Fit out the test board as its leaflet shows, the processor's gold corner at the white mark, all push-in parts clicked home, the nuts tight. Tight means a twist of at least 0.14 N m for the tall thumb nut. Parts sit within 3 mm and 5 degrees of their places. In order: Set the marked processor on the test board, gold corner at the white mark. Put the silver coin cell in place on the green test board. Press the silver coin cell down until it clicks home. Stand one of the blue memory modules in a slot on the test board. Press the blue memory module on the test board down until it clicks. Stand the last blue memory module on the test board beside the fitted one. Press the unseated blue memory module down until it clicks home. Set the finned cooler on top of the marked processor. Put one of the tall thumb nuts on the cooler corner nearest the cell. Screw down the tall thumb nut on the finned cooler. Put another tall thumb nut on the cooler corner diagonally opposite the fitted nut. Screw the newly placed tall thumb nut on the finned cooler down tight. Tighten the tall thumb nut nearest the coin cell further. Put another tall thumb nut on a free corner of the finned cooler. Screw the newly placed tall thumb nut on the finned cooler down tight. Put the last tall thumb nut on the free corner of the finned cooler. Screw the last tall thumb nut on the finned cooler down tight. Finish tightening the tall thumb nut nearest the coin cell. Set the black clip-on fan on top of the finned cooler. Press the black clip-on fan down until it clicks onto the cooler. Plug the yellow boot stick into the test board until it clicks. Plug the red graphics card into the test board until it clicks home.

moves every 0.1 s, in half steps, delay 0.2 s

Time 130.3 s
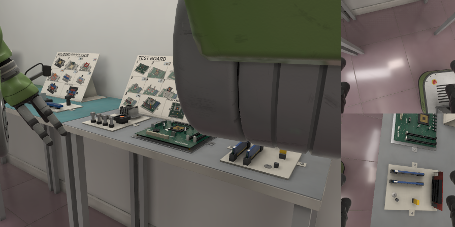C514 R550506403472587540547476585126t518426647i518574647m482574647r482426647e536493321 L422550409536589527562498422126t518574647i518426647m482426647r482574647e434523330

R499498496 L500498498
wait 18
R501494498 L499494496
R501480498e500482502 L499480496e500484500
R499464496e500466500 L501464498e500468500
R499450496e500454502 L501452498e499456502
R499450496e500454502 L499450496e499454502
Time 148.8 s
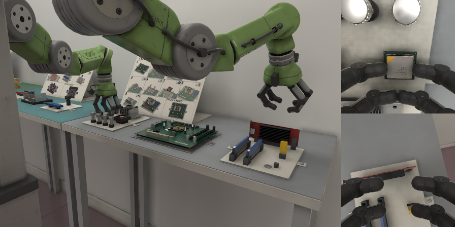C514 R583541437530591530570500429030t518477630i518523631m482523631r482477631e504501372 L433571524504600506418500558024t518521631i518481631m482493631r482506631e412507445

Lt500495498i500506497m500506497r500494497
Li500508496
Li500507496
Li500507497
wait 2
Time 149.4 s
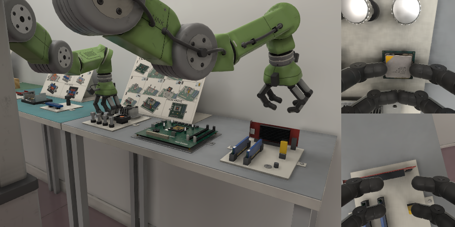C514 R583541437530591530570500429030t518477630i518523631m482523631r482477631e504501372 L433571524504600506419500558024t518520631i518480631m482494631r482506631e412507445

L499490498
L499480498
L499470498
L501462494
L509446491500504500500
L524436485500512500500
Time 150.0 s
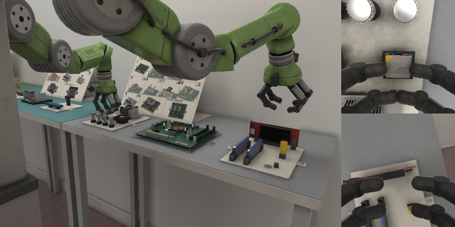C514 R583541437530591530570500429030t518477630i518523631m482523631r482477631e504501372 L433567524504600506418500558024t518520631i518480631m482494631r482506631e412505445

Re501502502 L556452465500532500500e514478488
L586476449500552500500
L601492438500562500500
L604498439499562498500
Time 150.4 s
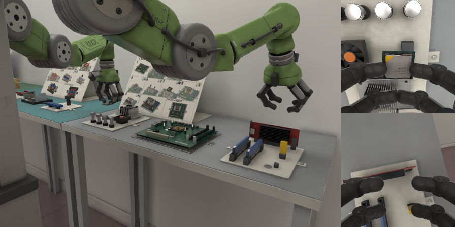C514 R583541437530591530570500429030t518477630i518523631m482523631r482477631e504501372 L442556519505600505429500571024t518520631i518480631m482494631r482506631e414502442

L602498440499560498500
L601498438500560500500
L601498438500560500500
L602500440499560498500
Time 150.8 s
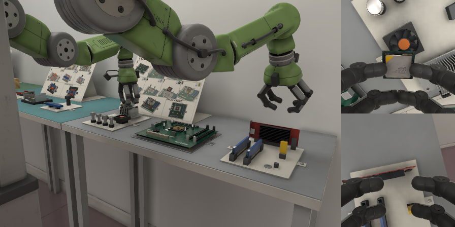C514 R583541437530591530570500429030t518477630i518523631m482523631r482477631e504501372 L465556506506600503468499595024t518520631i518480631m482494631r482506631e420501438

L604500439499560498500
L602498440499560498500
L601498438499560498500
L598500441499558498500
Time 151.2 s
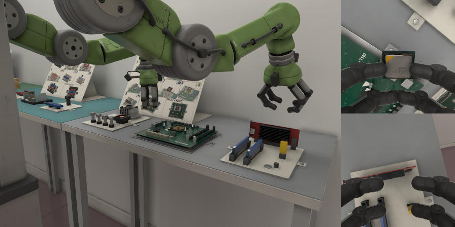C514 R583541437530591530570500429030t518477630i518523631m482523631r482477631e504501372 L487556492506600500513500599024t518520631i518480631m482494631r482506631e430499439

L588512447500552497500
L570526457500544497500
R497498500 L540536474499526498500
L513536491
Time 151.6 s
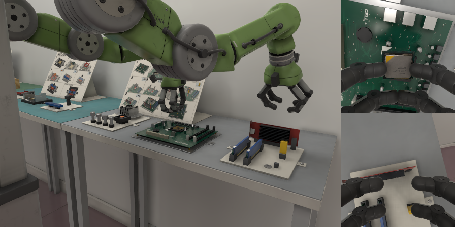C514 R583541437530591530570500429030t518477630i518523631m482523631r482477631e504501372 L505557482506600497548500588024t518520631i518480631m482494631r482506631e439497439

L500522500
hold
L496498501
hold
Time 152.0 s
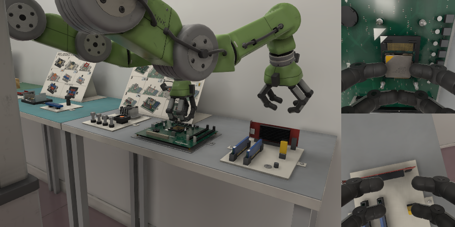C514 R583541437530591530570500429030t518477630i518523631m482523631r482477631e504501372 L511564478505600496558500581024t518520631i518480631m482494631r482506631e443498439

hold
hold
hold
L497500502
hold
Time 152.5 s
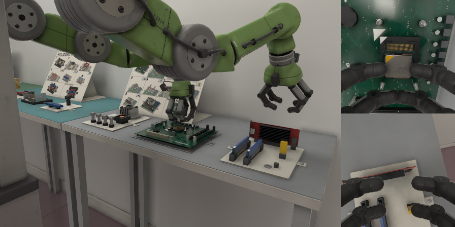C514 R583541437530591530570500429030t518477630i518523631m482523631r482477631e504501372 L511564478506600496558500582024t518520631i518480631m482494631r482506631e442498439

hold
hold
L497510500
L499520498
